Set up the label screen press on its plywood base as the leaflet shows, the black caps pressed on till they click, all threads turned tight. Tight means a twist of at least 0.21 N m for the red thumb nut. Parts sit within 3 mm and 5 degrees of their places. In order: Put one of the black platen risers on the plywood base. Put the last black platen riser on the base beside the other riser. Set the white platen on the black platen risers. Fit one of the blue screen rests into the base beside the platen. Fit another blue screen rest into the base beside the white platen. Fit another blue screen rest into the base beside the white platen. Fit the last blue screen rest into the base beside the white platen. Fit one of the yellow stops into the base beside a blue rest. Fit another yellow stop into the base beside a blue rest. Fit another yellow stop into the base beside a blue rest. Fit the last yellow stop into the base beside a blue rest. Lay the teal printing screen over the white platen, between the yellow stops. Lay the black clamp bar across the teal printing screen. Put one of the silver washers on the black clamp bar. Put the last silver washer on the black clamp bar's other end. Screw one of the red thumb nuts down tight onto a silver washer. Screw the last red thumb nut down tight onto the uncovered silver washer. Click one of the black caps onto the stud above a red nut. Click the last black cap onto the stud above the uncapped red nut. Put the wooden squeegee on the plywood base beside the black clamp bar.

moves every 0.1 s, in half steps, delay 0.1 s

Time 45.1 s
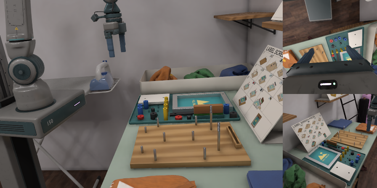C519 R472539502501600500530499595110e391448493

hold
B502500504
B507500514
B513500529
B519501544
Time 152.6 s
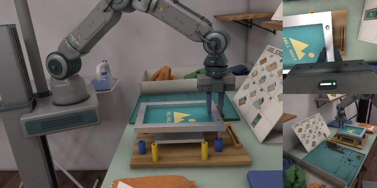C519 R553587434497600500599503490023e487486472

R499518502
R499514502
hold
hold
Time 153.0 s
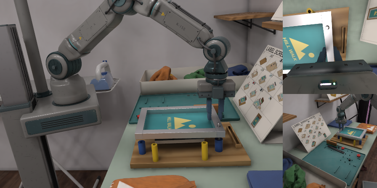C519 R553592434497600500599503490023e488488471

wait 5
R497498500
hold
hold
hold
R497502500
R497510500
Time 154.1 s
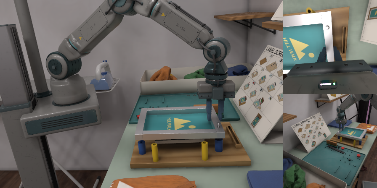C519 R553592434497600500599503490023e488488471

R497516500
R497520500502500501500
R497520500
R497516500499500502500
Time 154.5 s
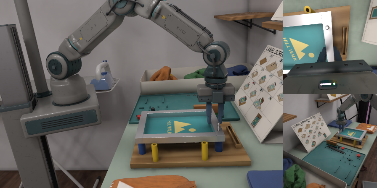C519 R553595434498600500599502490023e489490471

hold
R499500502
hold
hold
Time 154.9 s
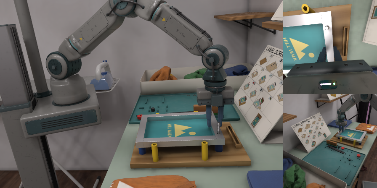C519 R553598434499600500600501490023e489490471

R497502500500500500514
hold
hold
hold
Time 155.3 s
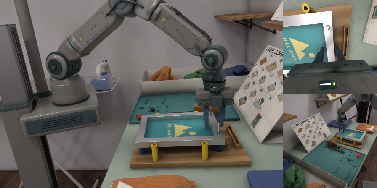C519 R552598434499600500600501490037e489490470

R500484500
R500454500
R499424510500494500500
R496406526500482500500
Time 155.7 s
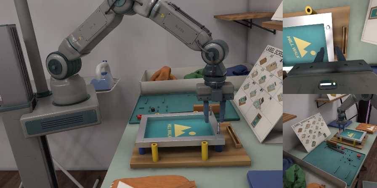C519 R552591434499600500600501491037e488488471

R491424553500464500500e462446522
R486468586500444500500
R484510606500430500500
R483534613500426500500
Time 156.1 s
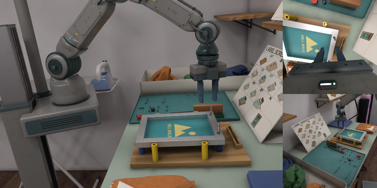C519 R550580448499600499597501523037e481477477

R481542609500428500500
R481542606501430498500
R483544607503428500500
R483544607502428501500
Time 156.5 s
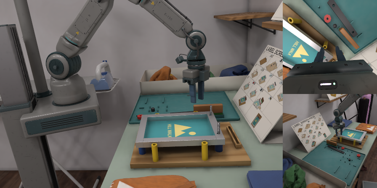C519 R546589472500600499570501571037e479473483

R484544603500432500500
R484540597501436498500
R488538574501450498500
R494536543501472498500
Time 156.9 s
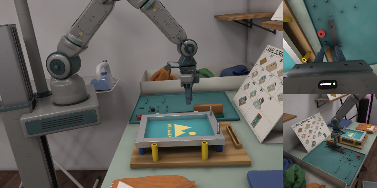C519 R542598494501600499527500596037e481475489

R498526520502488501500
R498514506502496501500
R500506500
hold
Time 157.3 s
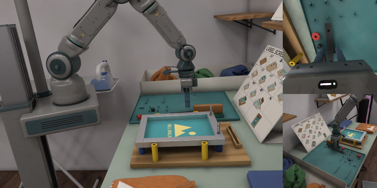C519 R542603498501600500518500598037e484477491

hold
hold
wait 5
R502524501e512516495
R502546501e525530496
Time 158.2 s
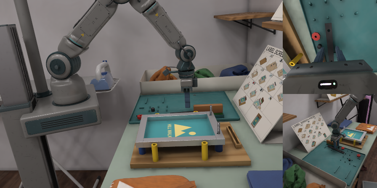C519 R542603498501600500518500598037e484478491

R503546500e524528500
R502530501e517520502
R500518500
R500510500
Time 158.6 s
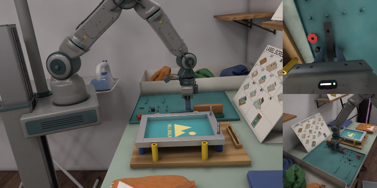C519 R542612498501600500518500598037e489483490

R500504500
hold
R500500500500500500462
hold
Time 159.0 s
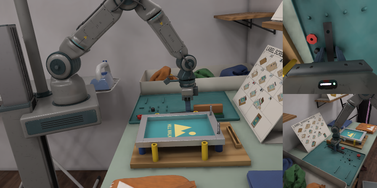C519 R542613498501600500518500598037e489484490

hold
hold
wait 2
R500472500
R500438500
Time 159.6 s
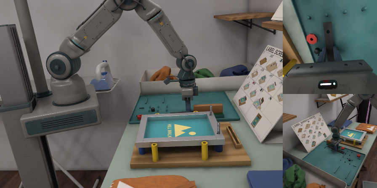C519 R542613498501600500518500598023e489484490

R500408494500504500500
R502394483500510500500
R506400457500528503500
R511418433500548503500
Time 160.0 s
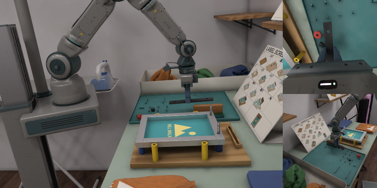C519 R543595497501600500522500598023e480474490

R514452414503560503500
R515478407502564501500
R518492404502566501500
R519492405502566501500
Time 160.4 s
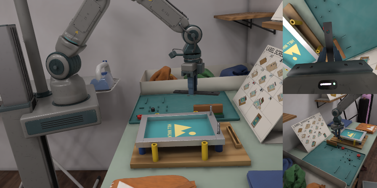C519 R545583479499600502560499580023e476471485

R518492404502566501500e510520464
R517494405503566500500e512522462
R515494407503564500500
R516492410503562500500
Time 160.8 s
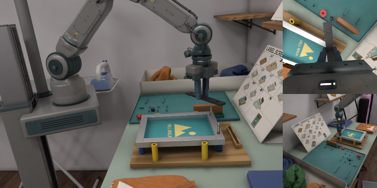C519 R550581458500600504591498541023e479475478

R515492423501554498500
R512496438500544500500
R509504457500532500500
R506512468500520500500
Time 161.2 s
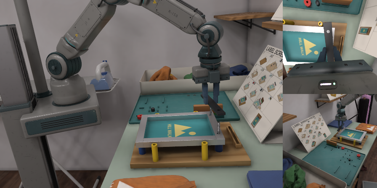C519 R553580441502600505600498501023e482480473

R502514483500510500500
R501512493
R500508500500502500500
R500504500
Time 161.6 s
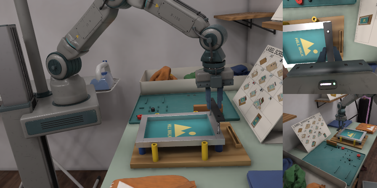C519 R553583437502600505600498491023e483483471

hold
R500500500
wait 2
R500506500
R497514500501498498500
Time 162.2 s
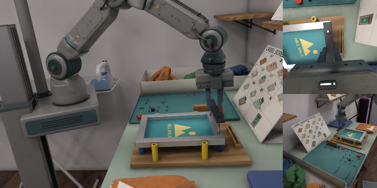C519 R554583437502600505599498490023e484483471

R497518500
R498516499
R500510500
hold
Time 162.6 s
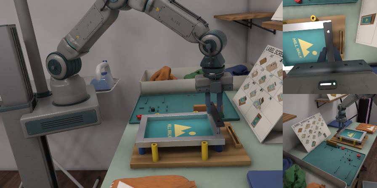C519 R553587437503600506600498491023e484484470

hold
R497498503
hold
R497500500
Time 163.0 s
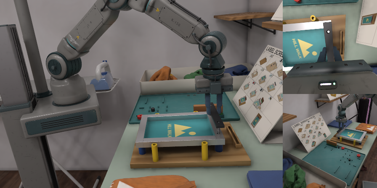C519 R553587437503600506600498491023e484484470

R497500497
hold
R498498496
R501498496
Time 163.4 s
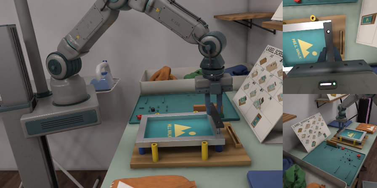C519 R553587437503600506600497490023e484484470

R503500497
hold
R504500498
R504498501
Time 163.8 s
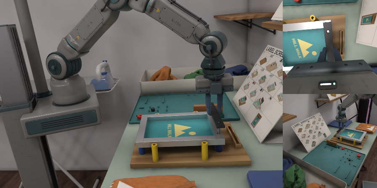C519 R553587436503600506600498491023e485485470

hold
R502498504
hold
R499500504
R497500503
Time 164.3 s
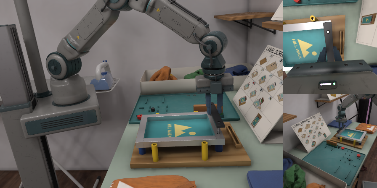C519 R553587437503600506600498491023e485485470

R496500502
R497500500
R498500499
R500502497
